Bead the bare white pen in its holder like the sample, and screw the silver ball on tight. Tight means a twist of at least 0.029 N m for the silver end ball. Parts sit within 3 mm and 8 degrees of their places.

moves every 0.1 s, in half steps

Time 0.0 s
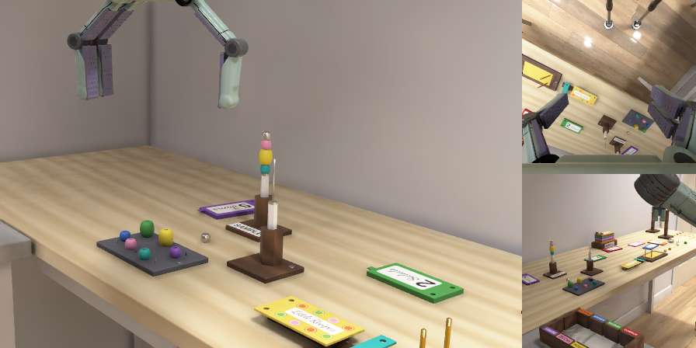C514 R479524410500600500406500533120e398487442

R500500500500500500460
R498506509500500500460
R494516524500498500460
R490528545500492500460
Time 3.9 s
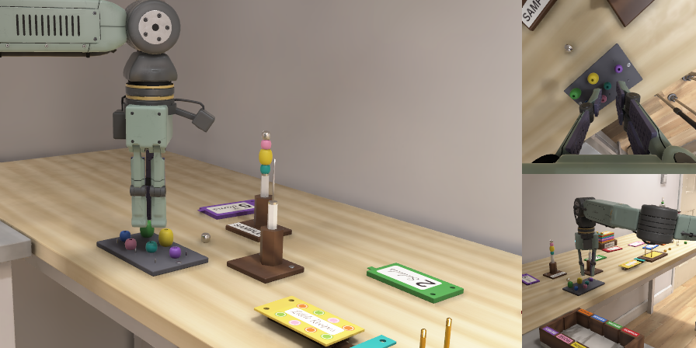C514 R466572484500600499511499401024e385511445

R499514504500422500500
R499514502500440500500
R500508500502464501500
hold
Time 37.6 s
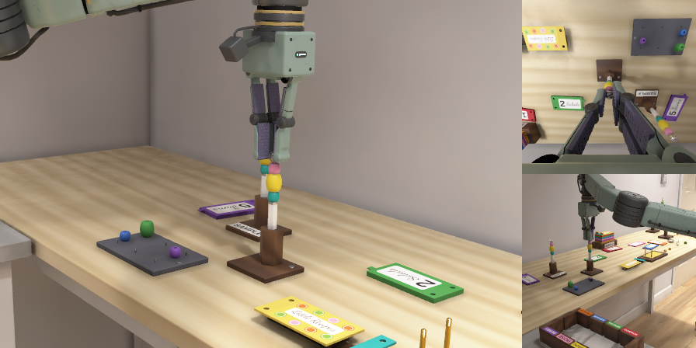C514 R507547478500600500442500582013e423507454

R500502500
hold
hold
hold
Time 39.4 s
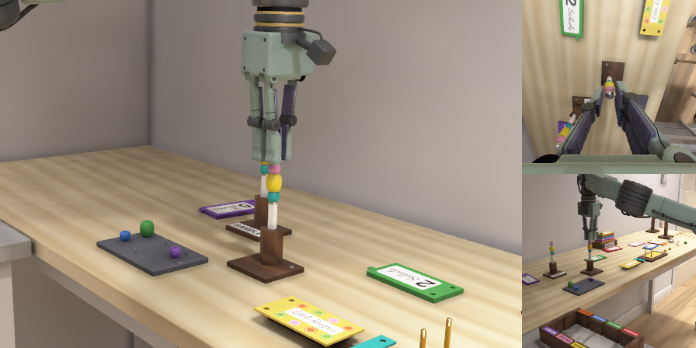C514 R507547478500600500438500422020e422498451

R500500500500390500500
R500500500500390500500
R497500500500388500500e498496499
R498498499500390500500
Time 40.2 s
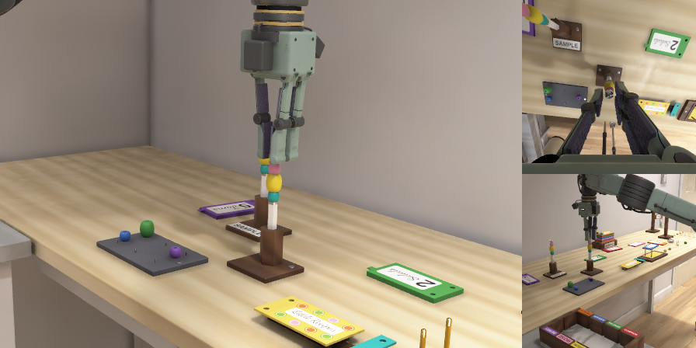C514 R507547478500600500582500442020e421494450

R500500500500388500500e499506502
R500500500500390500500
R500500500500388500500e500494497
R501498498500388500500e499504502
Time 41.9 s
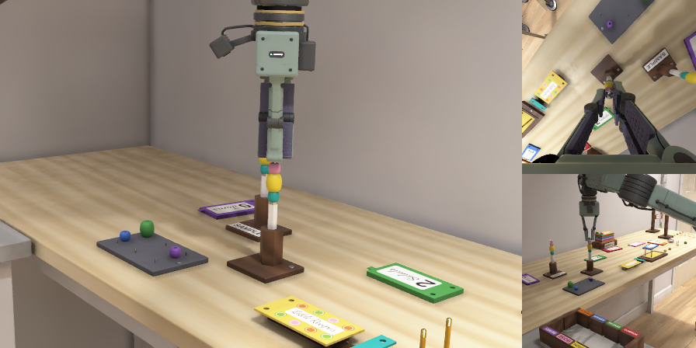C514 R507547478500600500505500600013e422492449

hold
hold
R500500500500524500500
R498500499500568500500
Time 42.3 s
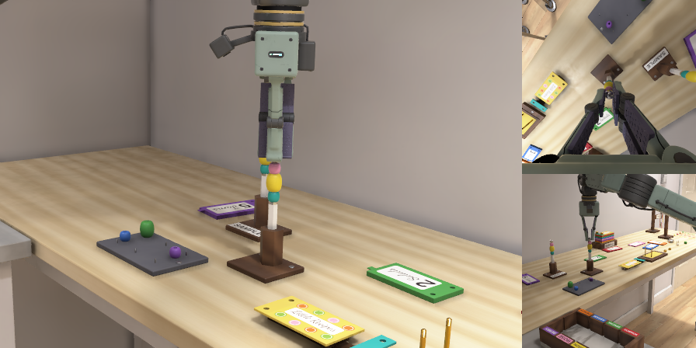C514 R507547478500600500507500600012e422492449

R498500499500600500500
R500500500500608500500
R500500500500612500500
R500500500500608500500
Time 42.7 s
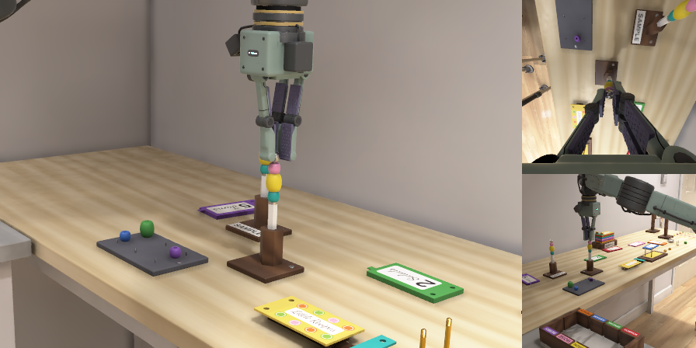C514 R507547478500600500577500564012e421497451

R500500500500610500500e503526510
R500500500500612500500
R500500500500614500500
R500502500500612500500
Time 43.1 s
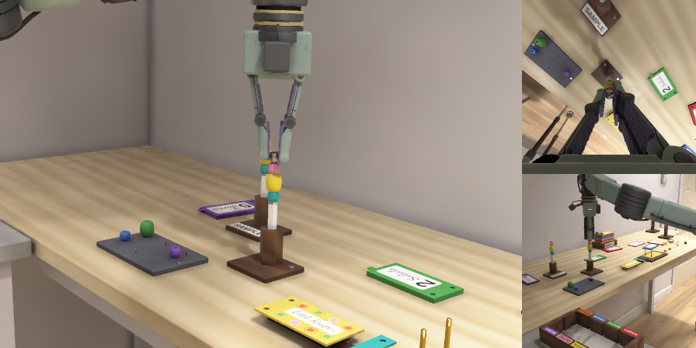C514 R507547478500600500599500487012e422502452

R500502500500610500500
R502502501500612500500
R502500501500612500500
R500500500500612500500e500500500
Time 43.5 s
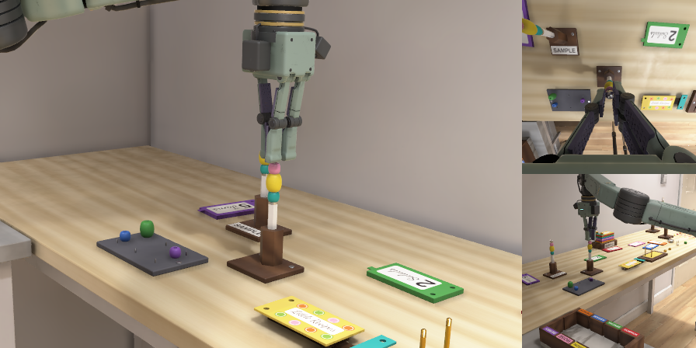C514 R507547478500600500566500425012e423505453

R500500500501610498500
R500500500500612500500
R502500501500610500500
R502500501500610500500e503496500
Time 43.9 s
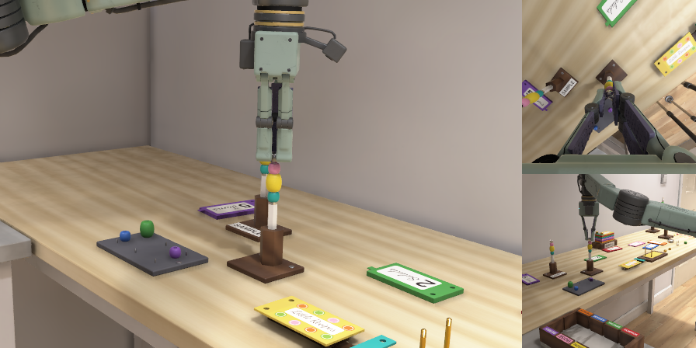C514 R507547478500600500481500402012e423506454

R500500500500610500500e498484496
R500500500500612500500
R500500500500612500500
R500500500500610500500
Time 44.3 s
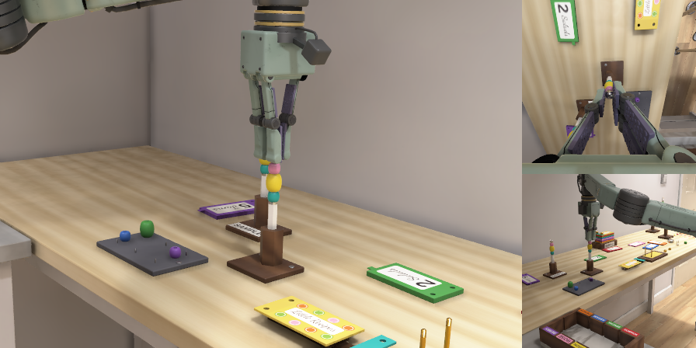C514 R507547478500600500416500446012e423506453

R500500500500612500500e500488497
R500500500500610500500
R498500499500612500500
R500500497500610500500
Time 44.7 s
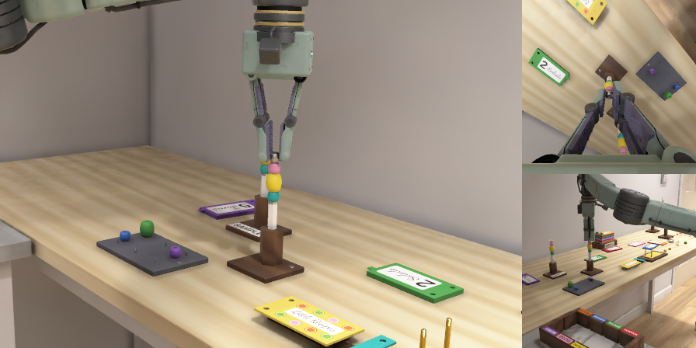C514 R507547478500600500403500525012e422505453

R501500498500612500500
R500500500500612500500
R500502500500586500510
R500502500501542498509
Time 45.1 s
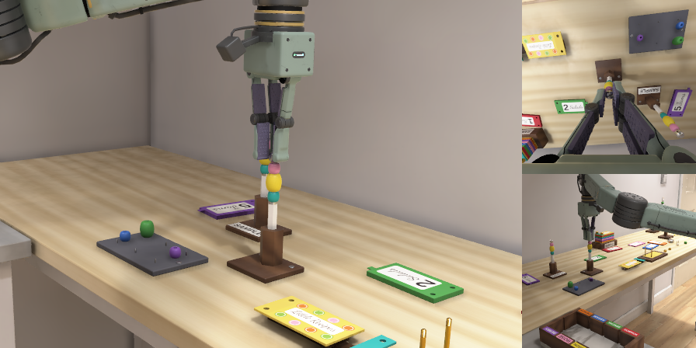C514 R507547478500600500447500585012e423508454

R500500500500512500500
hold
hold
hold
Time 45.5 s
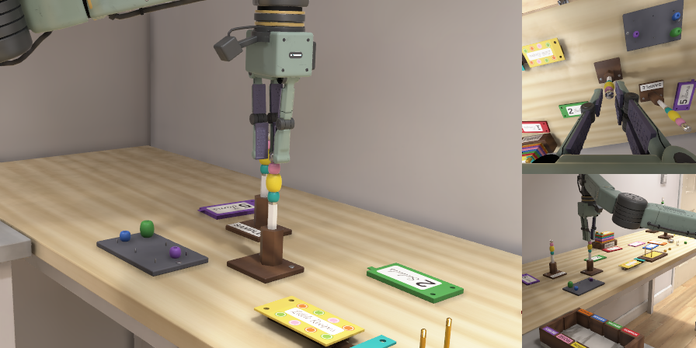C514 R507547478500600500452500588021e423508454

R500500500500454500500
R500500500500408500500
R500500500500390500500
R500500500500388500500
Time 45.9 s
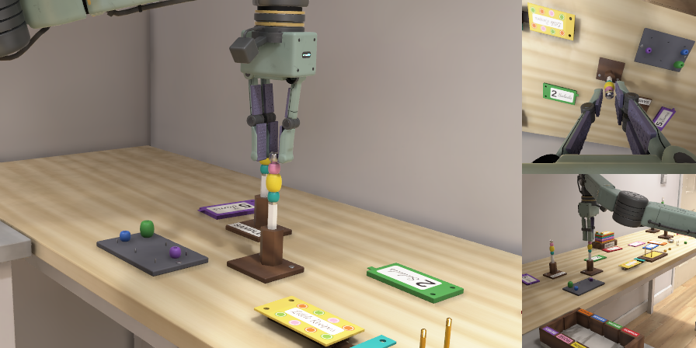C514 R507547478500600500414500551021e423506454

R500500500500390500500
R500500503500390500500
R500500503500388500500
R500500500500390500500
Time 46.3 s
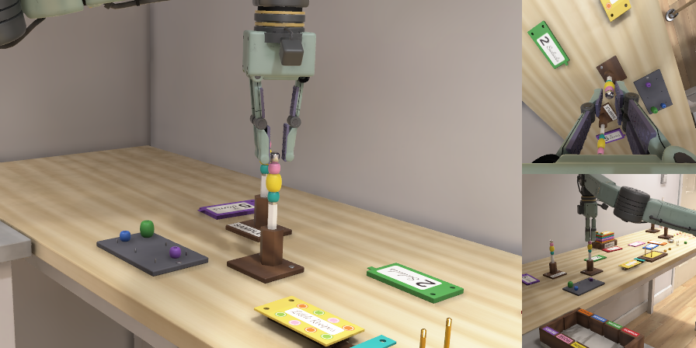C514 R507547478500600500404500472021e422503453

R500500500500390500500
R500500500500388500500
R499500502500390500500
R499500502500388500500
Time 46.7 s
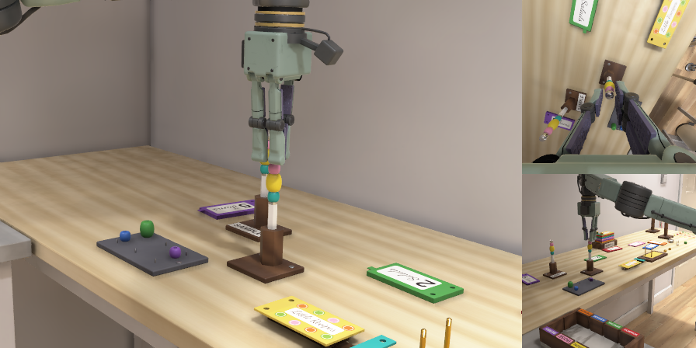C514 R507547478500600500455500411021e422499451

R498498499500390500500
R500500500500390500500
R500500500500390500500
R500500500500388500500e497496498
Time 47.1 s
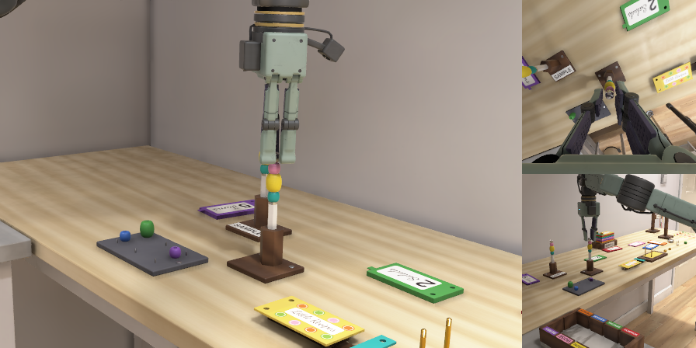C514 R507547478500600500534500406021e422494450

R498498499501390498500
R498500499500388500500e497502500
R498500499500388500500e499504502
R501502498500388500500
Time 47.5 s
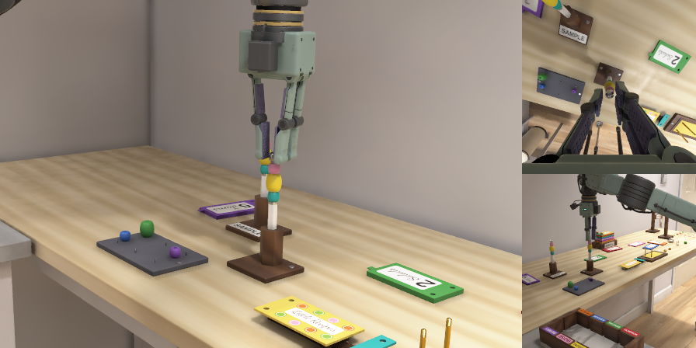C514 R507547478500600500592500461021e421495450

R500500500500388500500e500500500
R500498500500388500500e503504502
R500500500500388500500
R501500498500390500500e499504502
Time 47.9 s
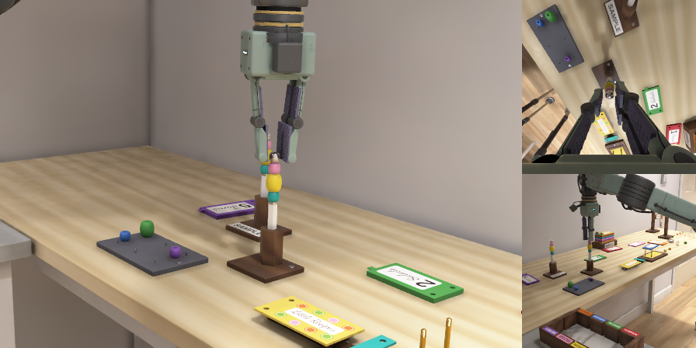C514 R507547478500600500591500541021e422494449

R501500498500390500500
R500502500498388499500
R500500500500390500500e503482492
R500498500500396500500
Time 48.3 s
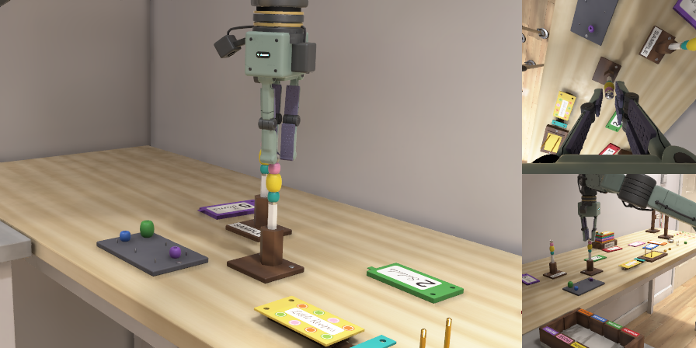C514 R507547478500600500532500595021e422492449

R502500501500436500500
R500500500
hold
R500500500500500500500
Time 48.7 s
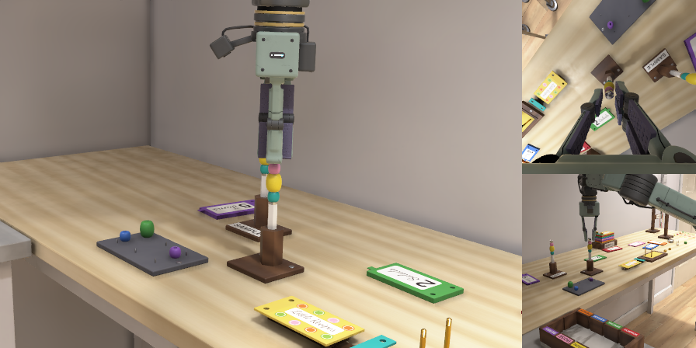C514 R507547478500600500505500600021e422490448

R500500500500500500487
hold
hold
hold
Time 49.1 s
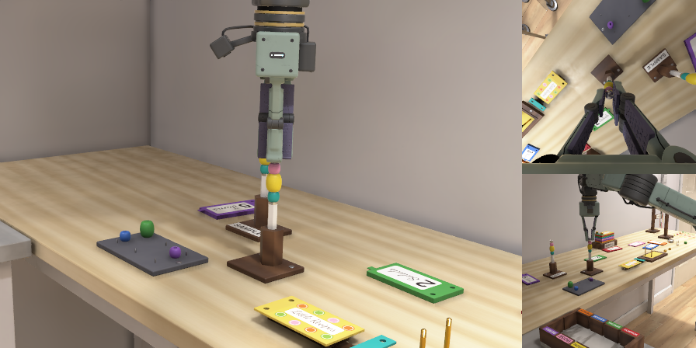C514 R507547478500600500504500600012e422490448

hold
hold
R500500500500508500500
R500500500500546500500
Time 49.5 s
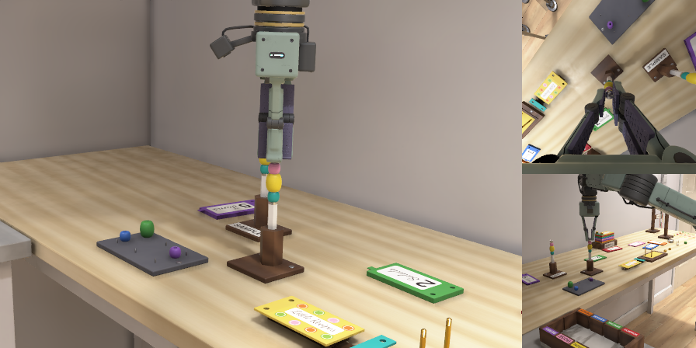C514 R507547478500600500507500600012e422491448

R500500500500586500500
R499500502500606500500
R499500502500612500500
R499500502500612500500
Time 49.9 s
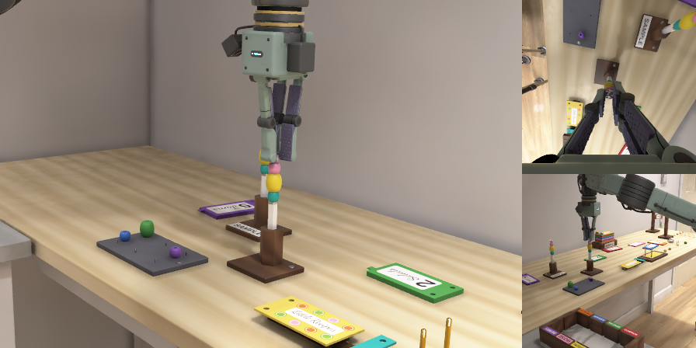C514 R507547478500600500562500578012e422495450

R500500500500610500500
R500500500501612498500
R500500500501610498500
R500500500500610500500
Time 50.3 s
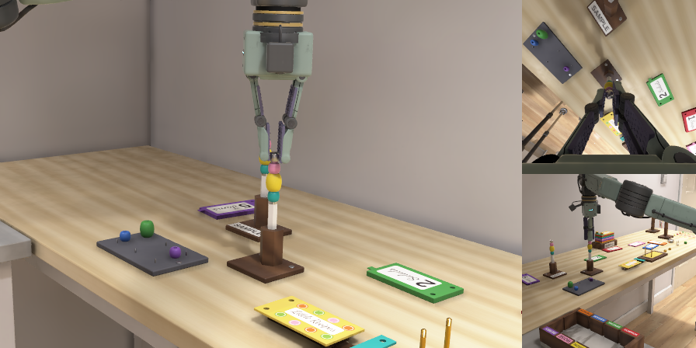C514 R507547478500600500600500498012e421499452

R500500500500610500500
R500500500500610500500
R500500500500612500500
R502500501500612500500
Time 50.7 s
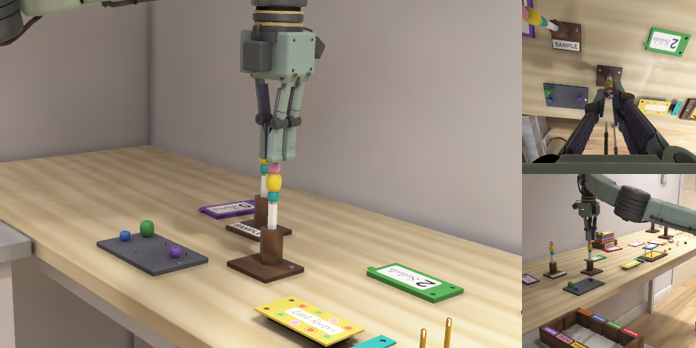C514 R507547478500600500574500432012e422503453

R502500501500610500500
R500500500500610500500e500500500
R500500500500610500500
R500500500500612500500
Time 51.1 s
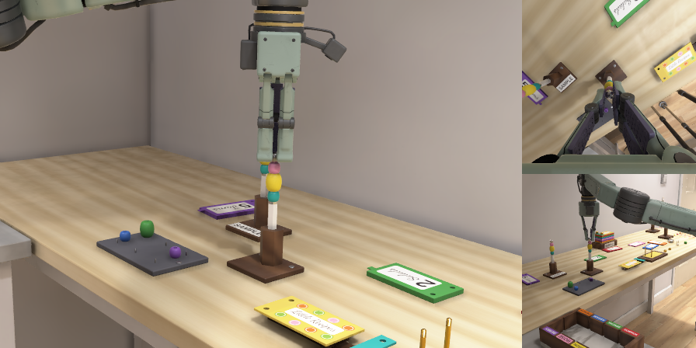C514 R507547478500600500492500400012e422505453

R500500500500612500500
R500500500500610500500e502504501
R501500498500610500500e498486496
R501500498500612500500
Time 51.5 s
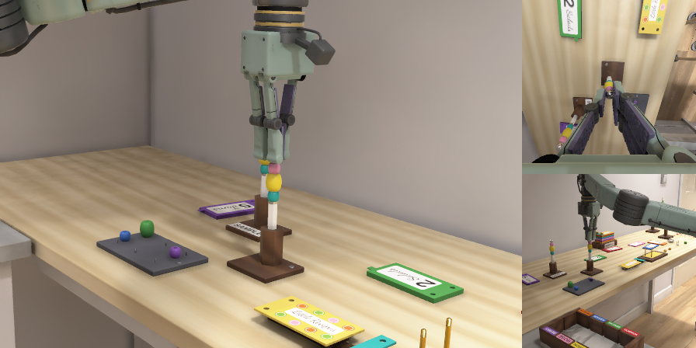C514 R507547478500600500421500438012e422505453

R500500500500612500500
R500500500500610500500
R500500500500610500500e495490496
R500500500500612500500
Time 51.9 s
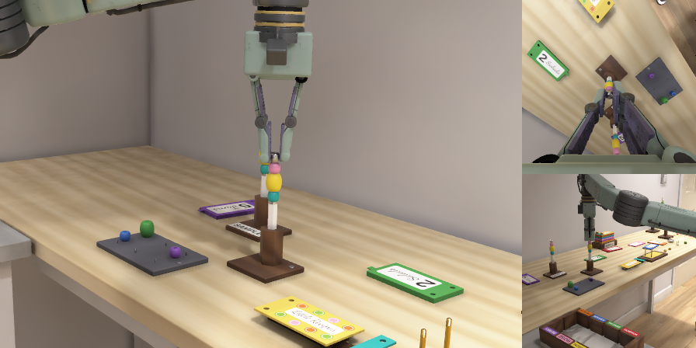C514 R507547478500600500400500505012e423505453

R500500500500610500500
R500500500500610500500
R498500499500604500510
R498500499500566500509
